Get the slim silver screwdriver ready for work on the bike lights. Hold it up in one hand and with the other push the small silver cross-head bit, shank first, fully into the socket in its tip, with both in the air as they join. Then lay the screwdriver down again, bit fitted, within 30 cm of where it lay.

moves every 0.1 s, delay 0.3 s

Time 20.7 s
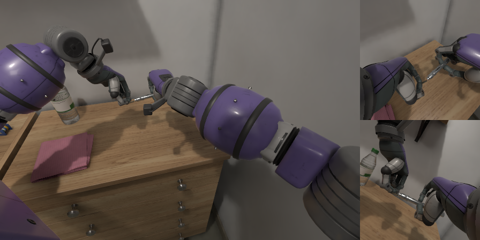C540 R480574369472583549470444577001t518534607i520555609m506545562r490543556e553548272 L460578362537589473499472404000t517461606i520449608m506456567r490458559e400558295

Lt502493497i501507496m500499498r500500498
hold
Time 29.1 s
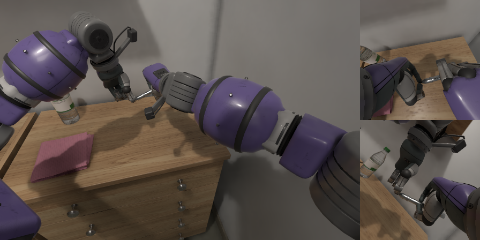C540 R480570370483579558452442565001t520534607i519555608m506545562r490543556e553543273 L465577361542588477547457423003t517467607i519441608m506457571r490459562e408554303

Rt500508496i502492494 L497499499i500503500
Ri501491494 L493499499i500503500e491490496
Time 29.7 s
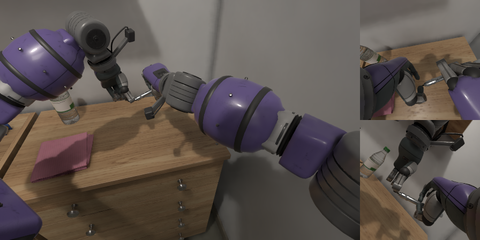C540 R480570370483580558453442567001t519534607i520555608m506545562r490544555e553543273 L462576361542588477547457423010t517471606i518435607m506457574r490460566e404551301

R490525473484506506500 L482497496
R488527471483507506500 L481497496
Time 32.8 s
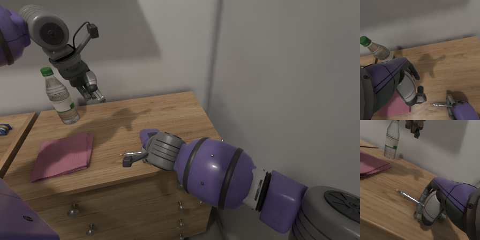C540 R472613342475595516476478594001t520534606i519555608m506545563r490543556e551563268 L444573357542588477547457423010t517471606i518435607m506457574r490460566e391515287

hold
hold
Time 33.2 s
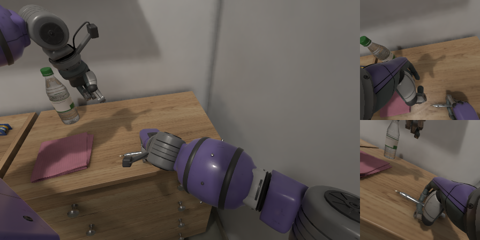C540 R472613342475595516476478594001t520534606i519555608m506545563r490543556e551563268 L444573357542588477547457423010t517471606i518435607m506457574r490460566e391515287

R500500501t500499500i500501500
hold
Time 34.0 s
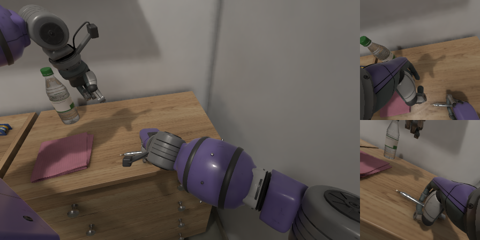C540 R472613342475595516476478594005t520532606i518558608m506545563r490543556e551563268 L444573357542588477547457423010t517471606i518435607m506457574r490460566e391515287

Rt496491500m500500506r500499505
Ri500501500r500499505
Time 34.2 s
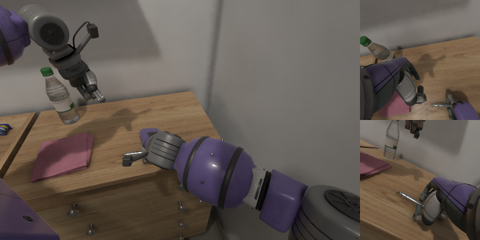C540 R472612343475595516476478595013t519526606i518566608m506544566r490542559e551563268 L444573357542588477547457423010t517471606i518435607m506457574r490460566e391515287

Rm500500503
Rt499497500
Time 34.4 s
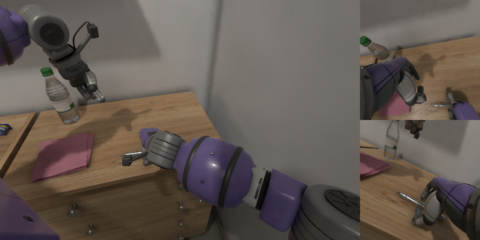C540 R472612343475595516476478595021t517520606i517569608m506543570r490541562e551562268 L444573357542588477547457423010t517471606i518435607m506457574r490460566e391515287

Rm500500501
Rt500498500
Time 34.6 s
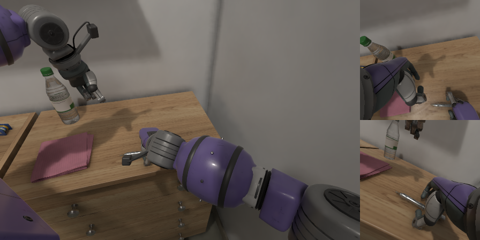C540 R471612343475595516476478595023t516519606i517570608m506543573r490541565e551562268 L444573357542588477547457423010t517471606i518435607m506457574r490460566e391515287

hold
Rt500499500
Rt500499500
hold
Rt501500500
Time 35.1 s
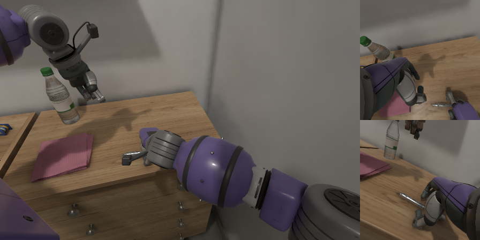C540 R472612342475595516476478595022t517520606i517570608m506543574r490541566e551562268 L444573357542588477547457423010t517471606i518435607m506457574r490460566e391515287

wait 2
Rt501501500
Rt500501501
hold
R500502500t499501501
R500496500
R500489500
R499478501t499501500
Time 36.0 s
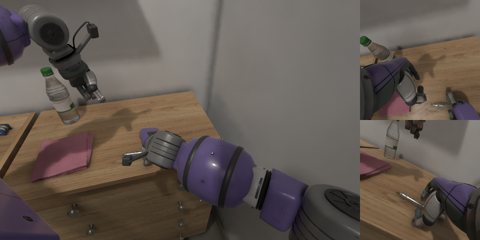C540 R472612342475595516476478595021t518521606i517570608m506543574r490541566e551562268 L444573357542588477547457423010t517471606i518435607m506457574r490460566e391515287

R499470501t500502500
R497467501t500502500
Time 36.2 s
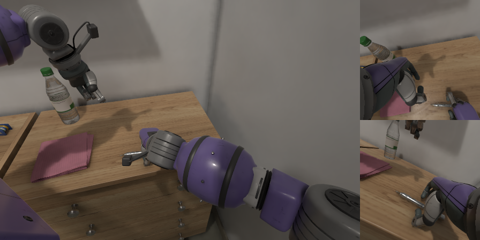C540 R472611342475595516476478595020t517521607i517570608m506543574r490541566e552561269 L444573357542588477547457423010t517471606i518435607m506457574r490460566e391515287

R496469502
R495474502
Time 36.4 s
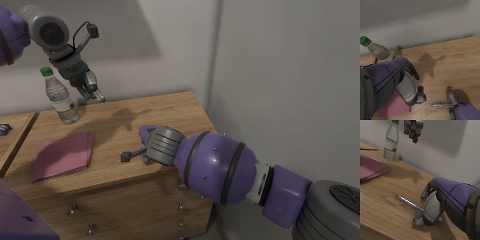C540 R472605342475595516476478595020t517522607i517570608m506543574r490541566e553558270 L444573357542588477547457423010t517471606i518435607m506457574r490460566e391515287

R496481502
R498489501
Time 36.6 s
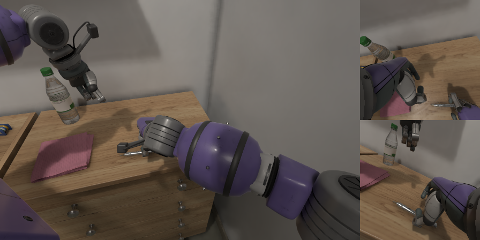C540 R471598343475595516476478595019t517523607i517570608m506543574r490541566e553554271 L444573357542588477547457423010t517471606i518435607m506457574r490460566e391515287

hold
hold
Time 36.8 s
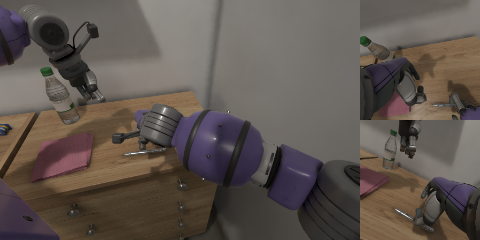C540 R470593343475595516476478595018t517523607i517570608m506543574r490541566e552552272 L444573357542588477547457423010t517471606i518435607m506457574r490460566e391515287

hold
hold
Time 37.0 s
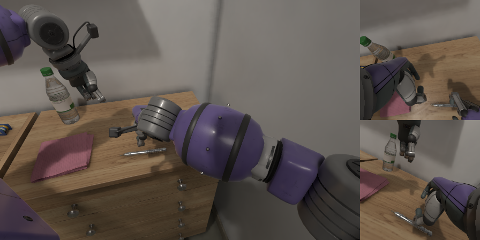C540 R470591343475595516476478595018t517523607i517570608m506543574r490541566e552551272 L444573357542588477547457423010t517471606i518435607m506457574r490460566e391515287

hold
hold
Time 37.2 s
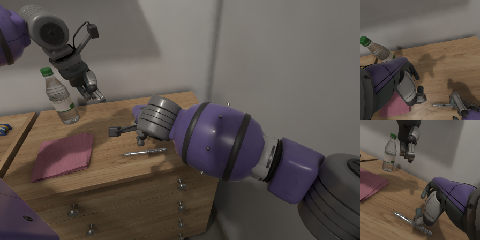C540 R470591343475595516476478595018t517523607i517570608m506543574r490541566e552551272 L444573357542588477547457423010t517471606i518435607m506457574r490460566e391515287

hold
hold
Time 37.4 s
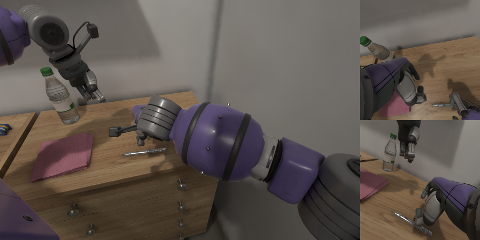C540 R470591343475595516476478594018t517523607i517570608m506543574r490541566e552551272 L444573357542588477547457423010t517471606i518435607m506457574r490460566e391515287

hold
hold
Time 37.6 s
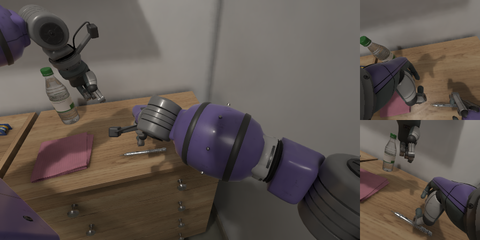C540 R470591343475595516476478594018t517523607i517570608m506543574r490541566e552551272 L444573357542588477547457423010t517471606i518435607m506457574r490460566e391515287

hold
hold
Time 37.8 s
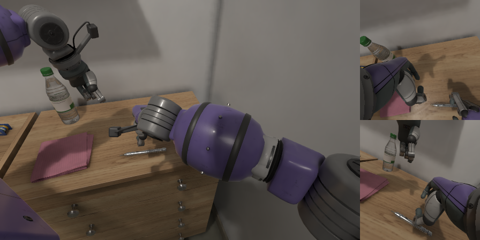C540 R470591343475595516476478594018t517523607i517570608m506543574r490541566e552551272 L444573357542588477547457423010t517471606i518435607m506457574r490460566e391515287

done
